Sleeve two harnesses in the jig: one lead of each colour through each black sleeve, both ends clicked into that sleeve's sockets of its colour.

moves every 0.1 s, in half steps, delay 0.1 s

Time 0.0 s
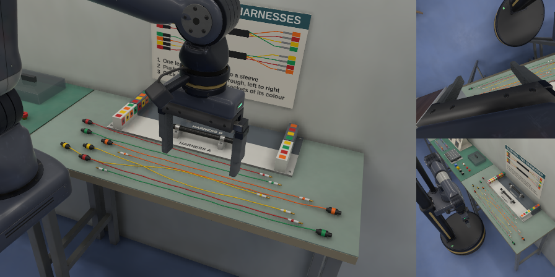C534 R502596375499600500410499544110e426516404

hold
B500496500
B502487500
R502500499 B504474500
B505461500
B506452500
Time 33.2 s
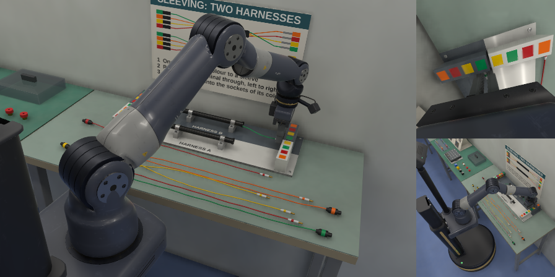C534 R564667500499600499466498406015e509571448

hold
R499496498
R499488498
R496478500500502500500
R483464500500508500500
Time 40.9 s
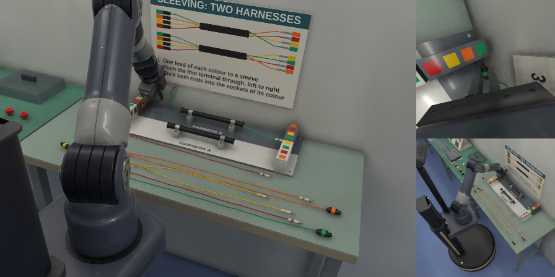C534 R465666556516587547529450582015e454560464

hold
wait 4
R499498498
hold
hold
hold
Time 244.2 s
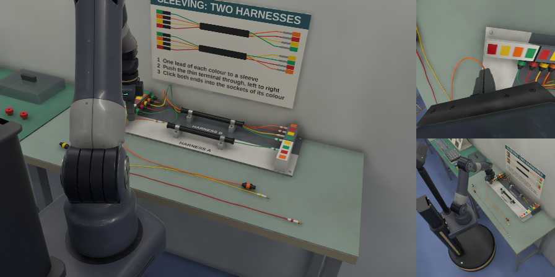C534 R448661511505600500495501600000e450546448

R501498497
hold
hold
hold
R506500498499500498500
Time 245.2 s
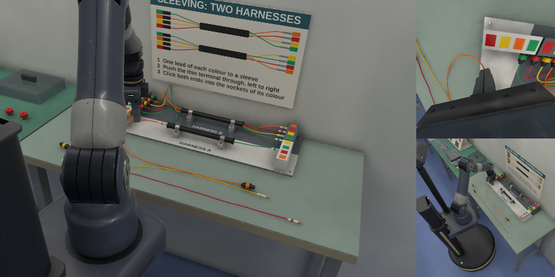C534 R453662511506600499493501600000e451547449

R547510506500494511500
R552510508499500513500
R553508506500512511500
R555506505500522506500
R545502500501522502500
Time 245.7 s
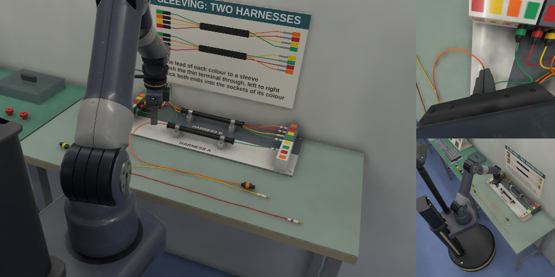C534 R467665513495600498496501600000e460549452

R532500499500518500518
R516498498
hold
R499498498502502499500
R499496498
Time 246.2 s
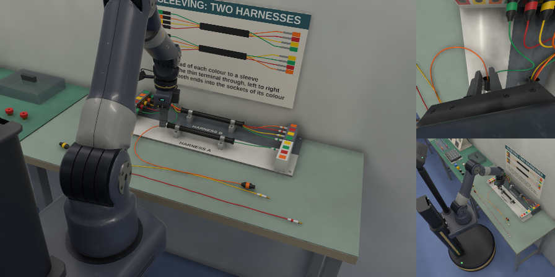C534 R472666513495600499507502600019e464550452

R500484494500500500500
R501470487500496500500
R503460473499486498500
R503458463501472497500
R505466468500450496500
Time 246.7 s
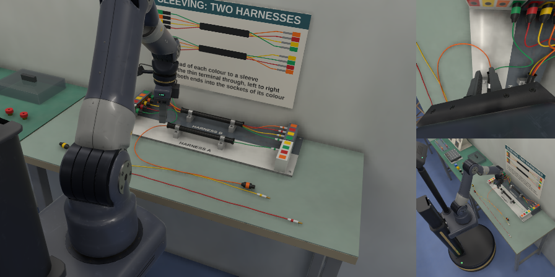C534 R473659510496600499500501600019e463547448

R509478479500436494500
R511488489500442494500
R510490492500458496500
R504494494499476498500
hold
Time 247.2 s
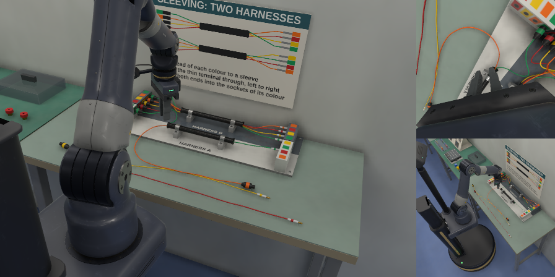C534 R475654505500600499454501589019e462542441

hold
hold
R492504495500490500500
R480508492501476502500
R464514488503456501500
R449518483502440499500
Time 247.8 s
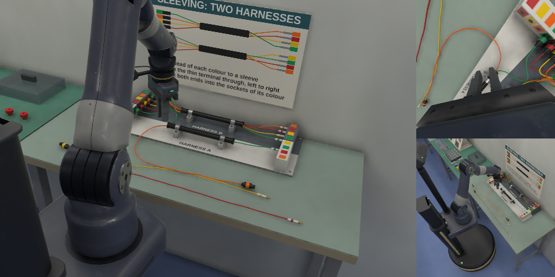C534 R473655505500600498446501584019e461542441

R441522479500432500500
R439524480501430502500
R444532480501436502500
R453540483500444500500
R470550488500464500500
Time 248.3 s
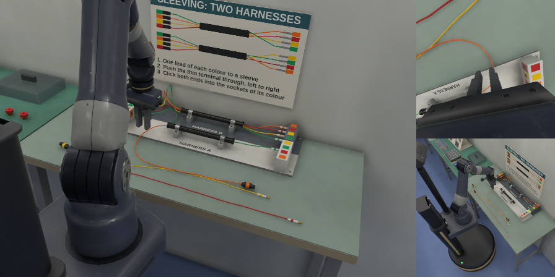C534 R457662500500600499407500538019e455542442

R485552493501482502500
R495540498
R499524498
R502510499
R502502499500500500482
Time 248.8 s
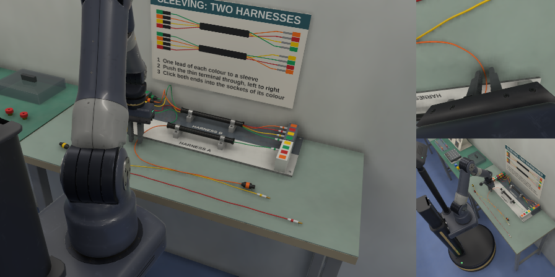C534 R453674498500600499402500520019e453546449

R501498497
hold
hold
hold
hold
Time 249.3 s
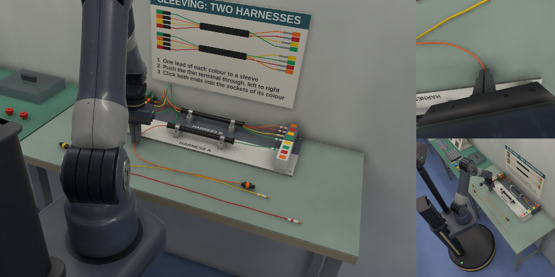C534 R453674498500600499402500520001e453547449

R496492501500512500500
R493486505498526501500
R487478511498544501500
R481474518499562503500
R480474520499570503500
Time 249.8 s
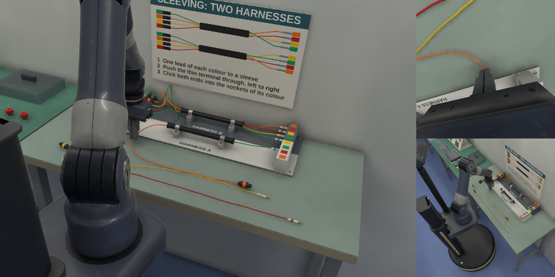C534 R451671500499600498411500545001e452546448

R482478521497574503500
R484482525497576503500
R488486526497572503500
R502490527499564503500
R517496523499552503500
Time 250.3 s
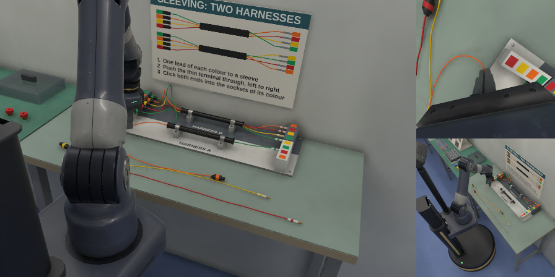C534 R446666507496600497459501591001e451547449

R537500520501534502500
R555502516500518500500
R566502512500516500500
R569502508500520500500
R566500505502524499500
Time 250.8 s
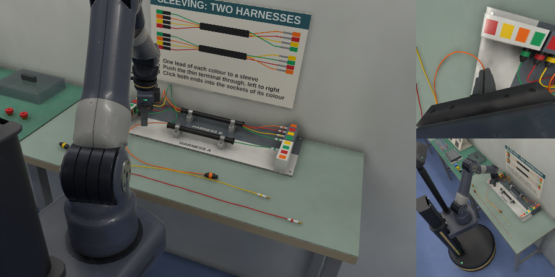C534 R459666512494600498486501599001e457549452

R563500504502528499500
R547500500500524500500
R532500499499518498517
R515500499499510498500
hold
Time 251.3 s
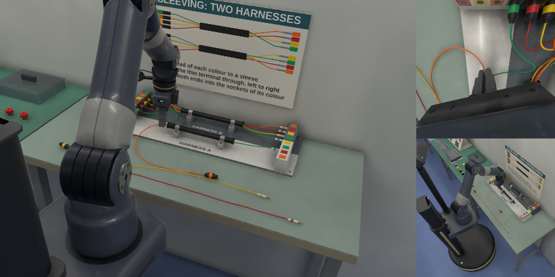C534 R472667513495600499506501600008e463550453

R501498497
R501496497
R501490497
R500480494
R500466483502494499500
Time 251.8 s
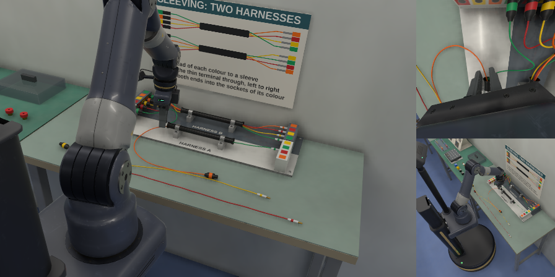C534 R472665513495600499507501600018e464550452

R500456472502486499500
R504460471501472497500
R507470474500456496500
R509480479500446496500
R512484485500444496500
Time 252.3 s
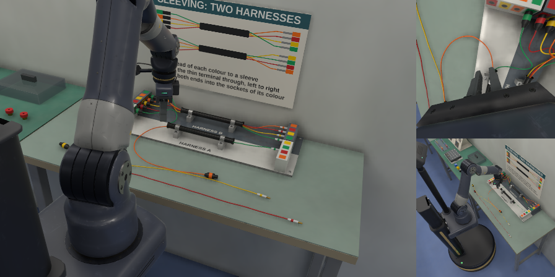C534 R473656507497600500481500598018e462544444

R509490490500456496500
R506494493499472496500
R503498497499486498500
hold
R499498498
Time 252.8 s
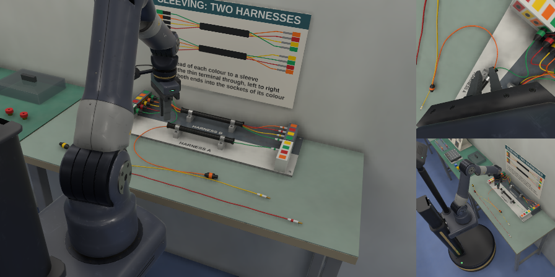C534 R475655506500600499453501588018e462542441

R499498498
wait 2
R487504499500492500500
R471512498500482500500
R448524498500470500500
R429534499501458502500
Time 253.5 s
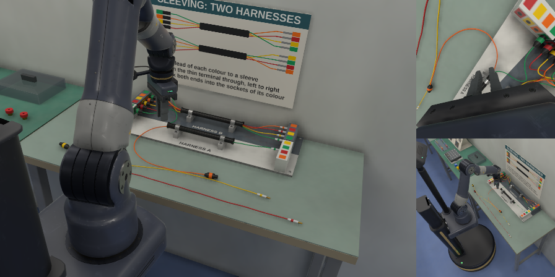C534 R472656506500600499447501585018e461543442

R427546497501458502500
R442550498500466500500
R461552498500476500500
R482546498
R497532499501496502500
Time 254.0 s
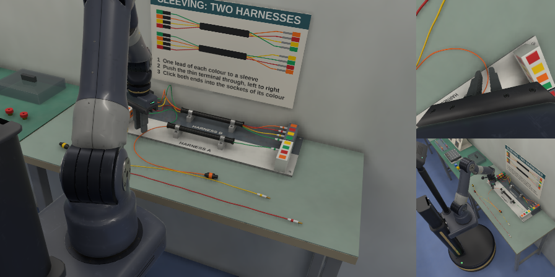C534 R455668505500600499423501563018e454547449

R499518498
hold
R501502497500502500481
hold
R499502498
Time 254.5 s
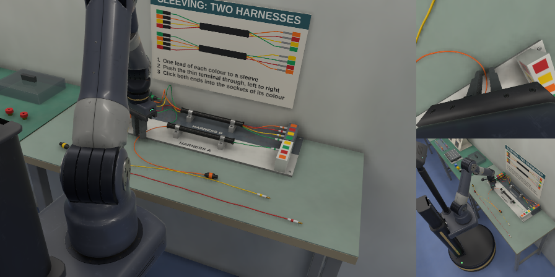C534 R455673505500600499422500562017e454549452

hold
hold
hold
hold
R499492503500512500500
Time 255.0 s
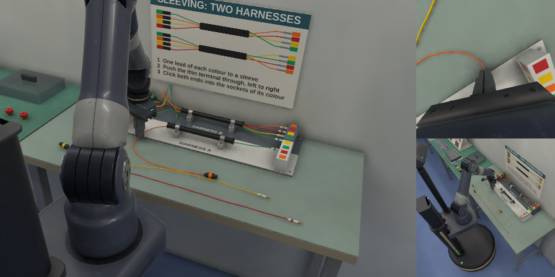C534 R455673505500600499422501563001e454549452

R498482505499526503500
R496472512499546503500
R496468517497562503500
R499474522498568505500
R508484521498564505500
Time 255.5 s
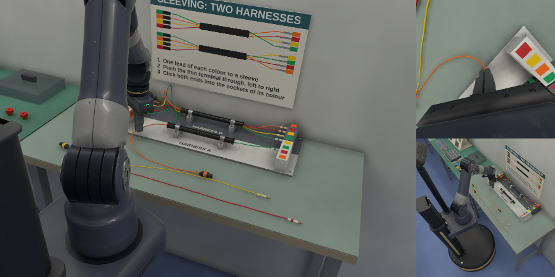C534 R454668508498600498446501584001e454548450

R528492517499552503500
R548498514501538502500
R561500509501532502500
R562502505500528500500
R550502503500522500500
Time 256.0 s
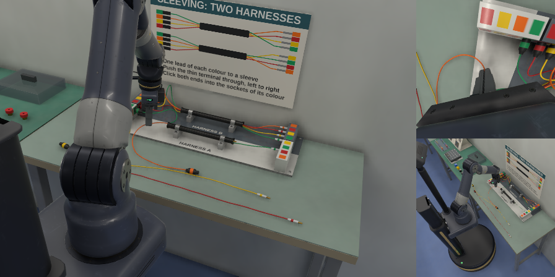C534 R463666513494600498489501599001e459549452

R532500501500516500500
R515498499
R504498499501502497500
hold
hold
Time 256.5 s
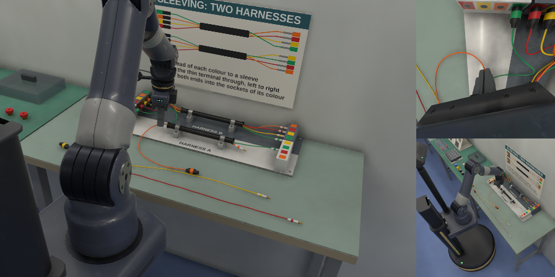C534 R470666513495600499502501600001e463550453

hold
hold
hold
hold
R504498499500502500500
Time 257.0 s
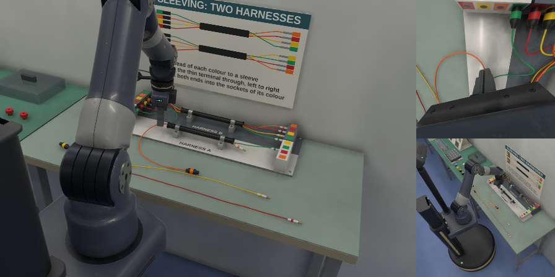C534 R470666514495600499502501600001e463550452

R506498498
R506500498501504502500
R506500498501504502517
R503498497500502500500
R501498497
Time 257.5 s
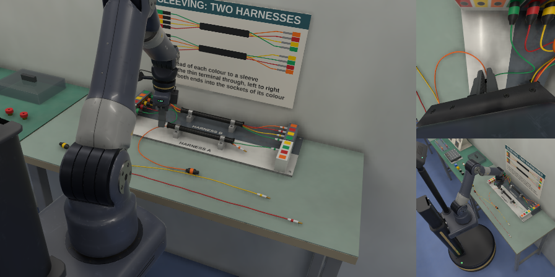C534 R471666513494600499505501600013e463550452

hold
R499498498
R499488498
R500476494500498500500
R503462486500492500500
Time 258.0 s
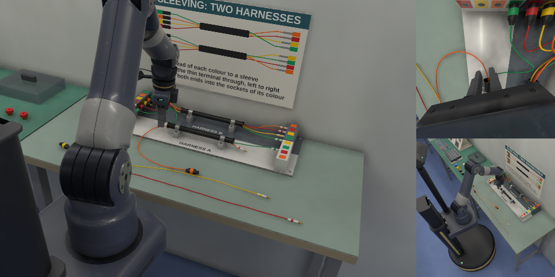C534 R471665513495600499505501600018e463550452

R509456478500484500491
R523460476502466499500
R538468475504448499500
R549478477504436499500
R554484478502430499500
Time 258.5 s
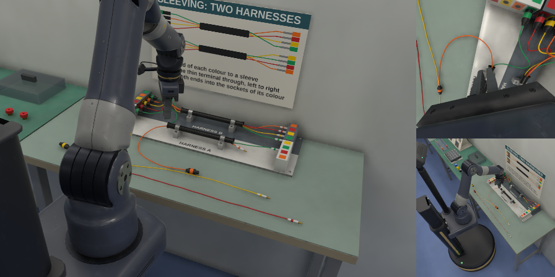C534 R477655508495600500473499596008e464544444

R556490479502428499500
R557492481503426497500
R555496482503428497500
R555500482502428499500
R557502481502426499500
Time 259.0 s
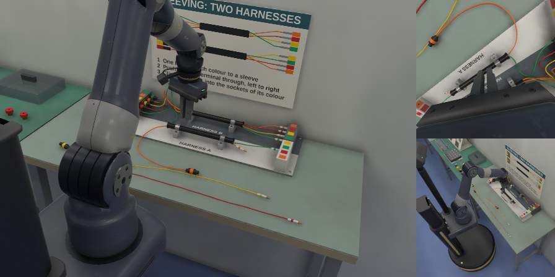C534 R492653503496600500419497558008e469543440

R555502482503426497500
R554502480503428497500
R554502480501428497500
R557502481501426497500
R555504482501426497500
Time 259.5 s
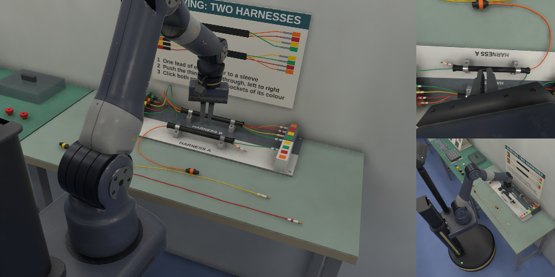C534 R507654498497600500400497493008e476544439

R554506480501428497500
R553504482501428497500
R553506482502428499500
R555508482499428498500
R553508482501430497500
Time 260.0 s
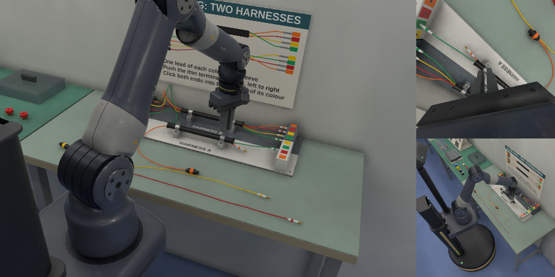C534 R522656494498600500427498431008e483546439

R547506483501436497500
R536506487499452498500
R522504492499468498500
R511500494500484500500
hold
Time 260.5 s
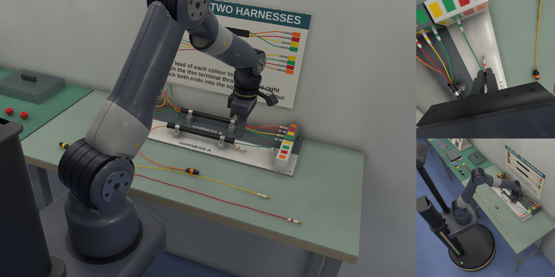C534 R532658491499600499465499406008e488549439

hold
hold
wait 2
R497500499
hold
hold
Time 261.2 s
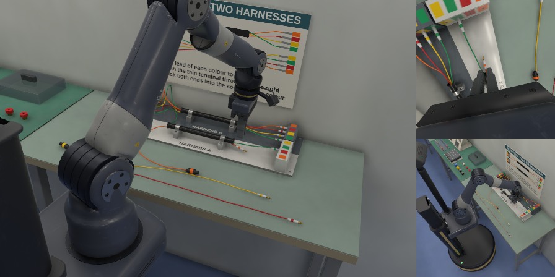C534 R532658490499600499466499406008e489549439

hold
R500504500505504509500
R500512500509508518500
R502528499512512526500
R503538501512512527500
R502542499510508520500
